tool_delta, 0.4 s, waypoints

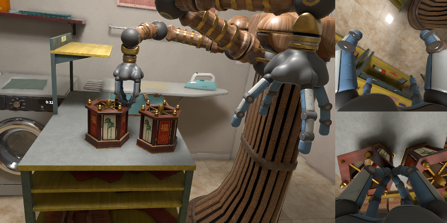R -147 356 1100, 0 100 0, 72 0 -69, 9, tips 0 -14 177, 15 1 176, 0 15 177, -14 0 176. L 298 204 569, 0 100 0, -2 0 100, 195, tips 0 110 179, 110 0 179, 0 -110 179, -110 0 179. Base. Camera 544, 3 33 94, 99 -10 0

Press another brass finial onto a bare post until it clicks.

R500499498500501500496t500499500i501500500m500501500r499500500 L502500500500500500500 B500500500
